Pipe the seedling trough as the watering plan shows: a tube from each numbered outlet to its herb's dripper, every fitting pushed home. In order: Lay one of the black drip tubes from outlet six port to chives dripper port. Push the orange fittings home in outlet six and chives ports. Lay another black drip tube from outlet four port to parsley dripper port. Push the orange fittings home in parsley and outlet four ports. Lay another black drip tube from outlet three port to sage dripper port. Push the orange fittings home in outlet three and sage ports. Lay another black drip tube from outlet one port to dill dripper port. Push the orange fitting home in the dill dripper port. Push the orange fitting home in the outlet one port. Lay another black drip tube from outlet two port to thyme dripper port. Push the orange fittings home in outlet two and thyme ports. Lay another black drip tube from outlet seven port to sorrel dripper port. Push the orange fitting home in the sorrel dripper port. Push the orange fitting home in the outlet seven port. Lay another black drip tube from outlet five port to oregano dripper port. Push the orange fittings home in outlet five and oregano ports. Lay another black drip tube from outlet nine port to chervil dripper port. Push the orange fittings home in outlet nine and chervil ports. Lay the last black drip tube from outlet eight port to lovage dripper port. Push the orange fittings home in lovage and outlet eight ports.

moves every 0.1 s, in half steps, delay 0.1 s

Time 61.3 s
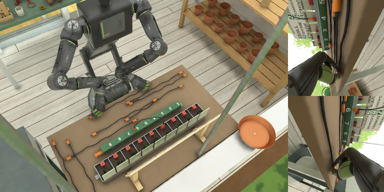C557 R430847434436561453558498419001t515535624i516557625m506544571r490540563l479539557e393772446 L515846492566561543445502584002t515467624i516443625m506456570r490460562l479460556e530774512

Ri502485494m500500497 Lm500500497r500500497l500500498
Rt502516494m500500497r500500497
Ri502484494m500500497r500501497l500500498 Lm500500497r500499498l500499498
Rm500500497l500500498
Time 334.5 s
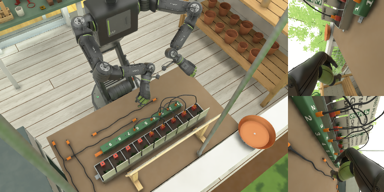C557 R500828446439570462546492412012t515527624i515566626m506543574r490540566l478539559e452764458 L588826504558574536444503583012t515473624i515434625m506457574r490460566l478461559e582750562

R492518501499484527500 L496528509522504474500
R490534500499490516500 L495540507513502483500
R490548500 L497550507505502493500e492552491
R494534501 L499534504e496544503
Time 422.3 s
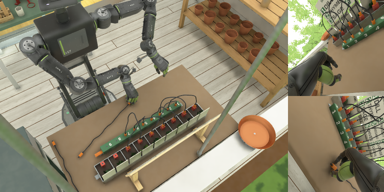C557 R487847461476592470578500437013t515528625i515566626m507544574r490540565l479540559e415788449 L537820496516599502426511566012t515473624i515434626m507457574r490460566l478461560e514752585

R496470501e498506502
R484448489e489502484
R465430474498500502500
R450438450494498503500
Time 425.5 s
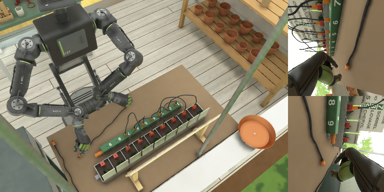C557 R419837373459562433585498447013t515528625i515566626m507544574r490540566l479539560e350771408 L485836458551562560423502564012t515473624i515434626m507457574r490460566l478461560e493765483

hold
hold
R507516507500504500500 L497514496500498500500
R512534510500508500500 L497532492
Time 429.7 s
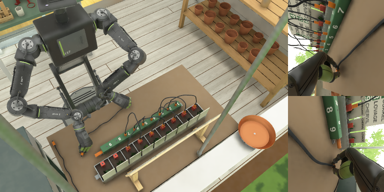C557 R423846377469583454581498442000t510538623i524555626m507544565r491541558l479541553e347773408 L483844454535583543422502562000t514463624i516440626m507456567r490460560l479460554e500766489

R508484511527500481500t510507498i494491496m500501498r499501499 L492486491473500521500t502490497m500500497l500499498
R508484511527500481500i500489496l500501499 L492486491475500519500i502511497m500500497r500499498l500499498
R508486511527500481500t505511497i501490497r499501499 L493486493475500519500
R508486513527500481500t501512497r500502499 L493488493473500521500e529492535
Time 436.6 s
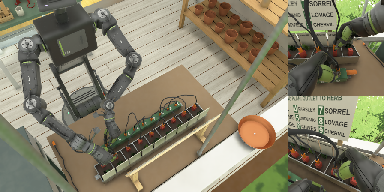C557 R470823365545582535562499422000t508535623i518555626m507545562r490543556l478542551e371773410 L456832382462581455426503567000t515463624i517440626m507455563r490457556l478458551e492777487

Rt509530487 L500500502
hold
Ri504475487
Rt513529488i504472485
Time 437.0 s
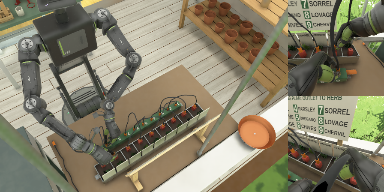C557 R470823365545582535562499422000t504536623i518553625m507545562r490543556l478542551e371773410 L456832382462581455426503567001t515463624i517440626m507455563r490457556l478458551e492777487

Lt503483494i501517494
Lt503480493i502520493
L500500502t504477491i503523491
Lt504475489i505526489
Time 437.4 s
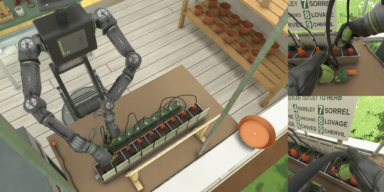C557 R470823365545582535562499422000t503536623i518552625m507545562r490543556l478542551e371773410 L456832382462581455426503567000t515463624i515440626m507455563r490457556l478458551e492777487

Lt504472488i505529487
Lt505470486i506531485
hold
hold
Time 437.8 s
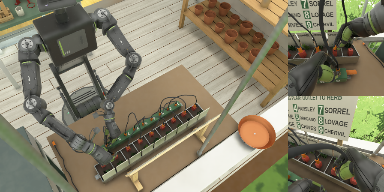C557 R470823365545582535562499422000t498538621i518547623m507545562r490543556l478542551e371773410 L456832382462581455426503567000t515462624i516440626m507455562r490457556l478458551e492777487

hold
Rt515505500i500496498
Rt507493505i498511507r500500499
Rt507496504i499508505
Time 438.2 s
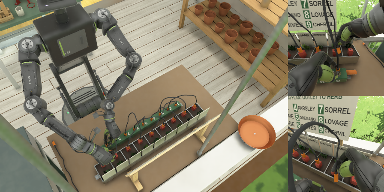C557 R470823365545582535562499422000t509555616i520532616m507545562r490543556l478542551e371773410 L456832382462581455426503567000t515462624i516440626m507455562r490457556l478458551e492777487

Rt506487507i497516508m499498512r500497510l501497509
Rt505486506
Rt505487506
Rt506492505i498510505
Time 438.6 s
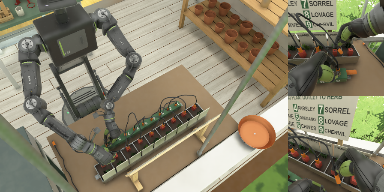C557 R470823365545582535562499422000t509550620i519538620m506543573r490540565l479539559e371773410 L456832382462581455426503567000t515462624i516440626m507455562r490457556l478458551e492777487

Rt507494504
R499500504t507496504i498510505 L501502504
R499502504t507497503i498511504 L501506504
Rt507497503 L499504504502500500500
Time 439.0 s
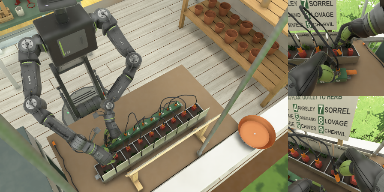C557 R470824365545582535562499422000t507549622i518542622m506544574r490540566l479539560e371774410 L456832382462581455426503567000t515462624i516440626m507455562r490457556l478458551e492777487

Rt509502499i501496498m500499499l500500499
Rt510513494i503485492m501499497r500500497l500500497
Rt511525488i505477486m501500497 L500498502500500500500
Rt510524489m500500497r500500497l501500497
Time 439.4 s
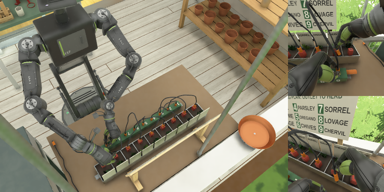C557 R470824365545582535562499422000t508550622i519539621m506544574r490540565l479539559e371774410 L456832382462581455426502567000t515462624i516440626m507455562r490457556l478458551e492777486

Ri504483489m500500497r500500497l501501497
Rm500500497r500500497
Rr500500497l500500498
Rm500500497r500500497l500500498
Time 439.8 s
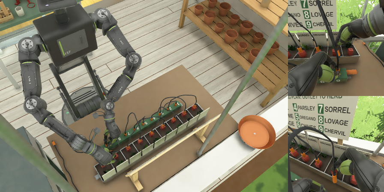C557 R470824365545582535562499422000t508553621i519537620m506546572r490540561l479540555e371774410 L456832382462581455426502567000t515462624i516440626m507455562r490457556l478458551e492777486

Rm500500497l500500498
Rm500500497r500501498l500501498
Rm500500497r500501498 Lt503470486
Rm500500497l500501499
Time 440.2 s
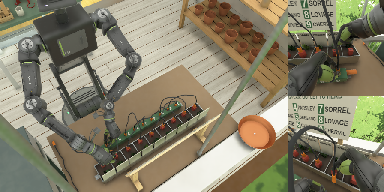C557 R470824365545582535562499422000t508553621i519537620m506547570r490540558l479540553e371774410 L456832382462581455426502567000t515462624i516440626m507455562r490457556l478458551e492777486

Rm500500497r499501499l500501499
Rm500500497l500501499
Rr500501499
Rr500502499
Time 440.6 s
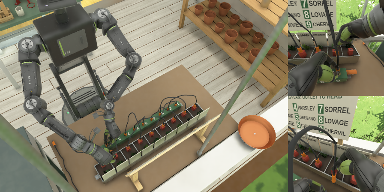C557 R470824365545582535562499422000t507554620i519537620m506548568r490542557l478542551e371774410 L456832382462581455426502567000t515462624i516440626m507455562r490457556l478458551e492777486

hold
hold
hold
hold
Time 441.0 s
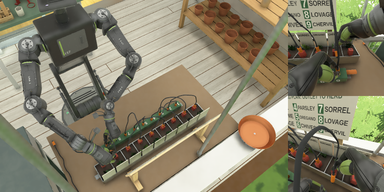C557 R470824365545582535562499422000t507554620i519536620m506549568r490543556l478542551e371774410 L456832382462581455426502567000t515462624i516440626m507455562r490457556l478458551e492777486

hold
hold
hold
hold
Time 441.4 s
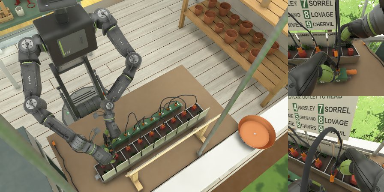C557 R470824365545582535562499422000t507554620i519536620m506549568r490543556l478542551e371774410 L456832382462581455426502567000t515462624i516440626m507455562r490457556l478458551e492777486

hold
hold
hold
hold
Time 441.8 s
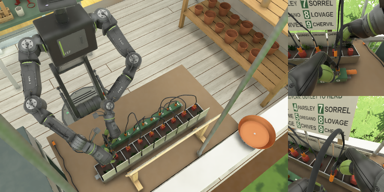C557 R470824365545582535562499422000t507554620i519536620m506549568r490543556l478542551e371774410 L456832382462581455426502567000t515462624i516440626m507455562r490457556l478458551e492777486

hold
hold
hold
hold
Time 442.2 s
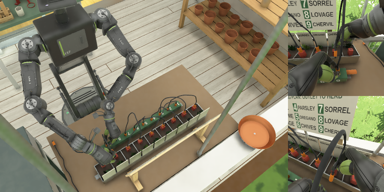C557 R470824365545582535562499422000t507554620i519536619m506549568r490543556l478542551e371774410 L456832382462581455426502567000t515462624i516440626m507455562r490457556l478458551e492777486

hold
hold
hold
hold
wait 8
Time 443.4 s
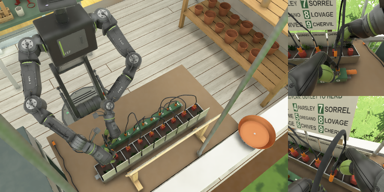C557 R470824365545582535562499422000t507554620i519536619m506549568r490543556l478542551e371774410 L456832382462581455426502567000t515462624i516440626m507455562r490457556l478458551e492777486

hold
hold
hold
hold
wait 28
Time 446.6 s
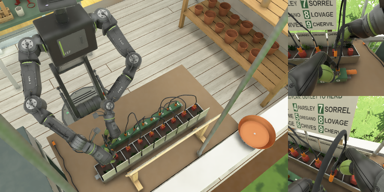C557 R470824365545582535562499422000t507554620i519536619m506549568r490543556l478542551e371774410 L456832382462581455426502567000t515462624i516440626m507455562r490457556l478458551e492777486

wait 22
Lt505470486
hold
hold
hold
hold
hold
hold
hold
hold
hold
hold
hold
hold
hold
hold
Ri503485490
hold
